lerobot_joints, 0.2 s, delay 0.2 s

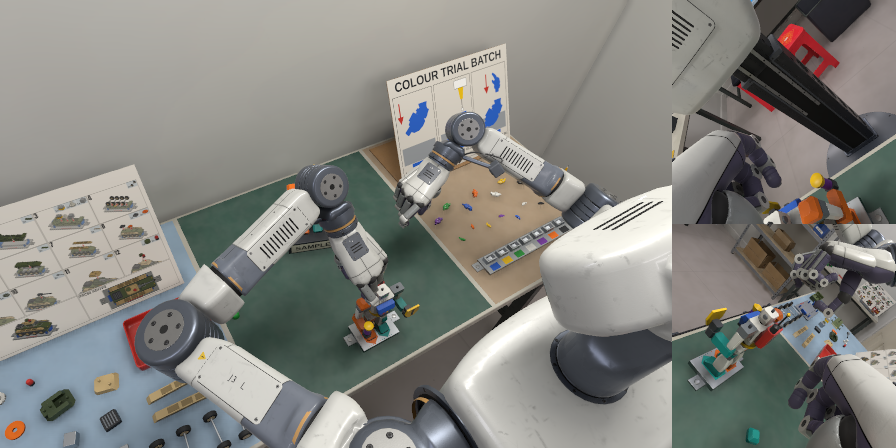R joints 50 44 -42 98 106 -87 -65, 478 -150 183, -1 19 -98, -30 94 18, 27, tips 17 18 106, 16 76 108, 7 44 74, -10 40 66, -22 39 60. L joints 73 29 -71 104 118 -101 -97, 377 55 212, 0 -16 -99, 100 9 -1, 21, tips 17 -22 106, 17 -72 107, 6 -44 74, -10 -40 65, -21 -38 59. Torso joints 714. Base. Camera 40 340 960, 51 -34 -79, -50 -87 5
{"right_j1.pos": 49.6, "right_j2.pos": 44.1, "right_j3.pos": -42.4, "right_j4.pos": 98.4, "right_j5.pos": 106.0, "right_j6.pos": -86.9, "right_j7.pos": -64.6, "right_grip.pos": 28, "right_thumb_x.pos": 16.6, "right_thumb_y.pos": 17.9, "right_thumb_z.pos": 106.4, "right_index_x.pos": 16.1, "right_index_y.pos": 76.1, "right_index_z.pos": 108.0, "right_middle_x.pos": 6.7, "right_middle_y.pos": 43.5, "right_middle_z.pos": 74.4, "right_ring_x.pos": -10.0, "right_ring_y.pos": 40.1, "right_ring_z.pos": 65.9, "right_little_x.pos": -21.6, "right_little_y.pos": 39.4, "right_little_z.pos": 59.6, "left_j1.pos": 73.3, "left_j2.pos": 28.7, "left_j3.pos": -71.0, "left_j4.pos": 104.2, "left_j5.pos": 117.9, "left_j6.pos": -101.5, "left_j7.pos": -97.2, "left_grip.pos": 22, "left_thumb_x.pos": 16.9, "left_thumb_y.pos": -21.7, "left_thumb_z.pos": 106.1, "left_index_x.pos": 17.2, "left_index_y.pos": -72.2, "left_index_z.pos": 107.3, "left_middle_x.pos": 6.2, "left_middle_y.pos": -43.6, "left_middle_z.pos": 73.9, "left_ring_x.pos": -10.0, "left_ring_y.pos": -39.9, "left_ring_z.pos": 64.9, "left_little_x.pos": -21.3, "left_little_y.pos": -38.4, "left_little_z.pos": 58.9, "t1.pos": 714.5, "forward.pos": 0.0, "left.pos": 0.0, "turn_left.pos": 0.0}

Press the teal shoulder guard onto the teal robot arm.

{"right_j1.pos": 50.2, "right_j2.pos": 33.6, "right_j3.pos": -50.8, "right_j4.pos": 93.1, "right_j5.pos": 94.7, "right_j6.pos": -84.0, "right_j7.pos": -71.9, "right_grip.pos": 28, "right_thumb_x.pos": 16.5, "right_thumb_y.pos": 17.8, "right_thumb_z.pos": 107.1, "right_index_x.pos": 16.0, "right_index_y.pos": 76.2, "right_index_z.pos": 107.9, "right_middle_x.pos": 6.7, "right_middle_y.pos": 43.6, "right_middle_z.pos": 73.6, "right_ring_x.pos": -10.0, "right_ring_y.pos": 40.1, "right_ring_z.pos": 65.3, "right_little_x.pos": -21.4, "right_little_y.pos": 39.4, "right_little_z.pos": 59.7, "left_j1.pos": 73.2, "left_j2.pos": 36.0, "left_j3.pos": -67.9, "left_j4.pos": 101.0, "left_j5.pos": 121.0, "left_j6.pos": -98.6, "left_j7.pos": -89.7, "left_grip.pos": 22, "left_thumb_x.pos": 17.0, "left_thumb_y.pos": -21.3, "left_thumb_z.pos": 106.5, "left_index_x.pos": 17.2, "left_index_y.pos": -72.1, "left_index_z.pos": 107.3, "left_middle_x.pos": 6.3, "left_middle_y.pos": -43.6, "left_middle_z.pos": 73.7, "left_ring_x.pos": -10.0, "left_ring_y.pos": -39.9, "left_ring_z.pos": 65.7, "left_little_x.pos": -21.5, "left_little_y.pos": -38.8, "left_little_z.pos": 58.4, "t1.pos": 714.0, "forward.pos": -0.1, "left.pos": 0.1, "turn_left.pos": 0.0}
